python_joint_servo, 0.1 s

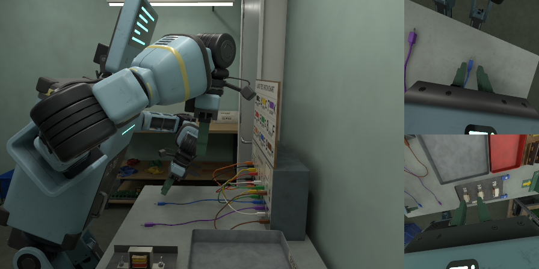R joints 149 61 -96 104 -60 115 -131, 396 -344 350, -12 1 -99, -1 -100 0, 25. L joints 101 43 -94 130 105 -84 -88, 250 138 62, -49 -7 -87, -13 99 -1, 25. Torso joints 442. Base. Camera 399 -988 508, 0 98 -19, 100 0 0
right.servo_j([2.600, 1.069, -1.669, 1.811, -1.053, 2.012, -2.287])
right.gripper.move(0.025)
left.servo_j([1.761, 0.748, -1.649, 2.266, 1.835, -1.462, -1.532])
left.gripper.move(0.025)
torso.move(0.442)
base.move(0.000, 0.000, 0.000)

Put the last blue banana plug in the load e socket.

left.servo_j([1.752, 0.744, -1.655, 2.261, 1.821, -1.458, -1.537])
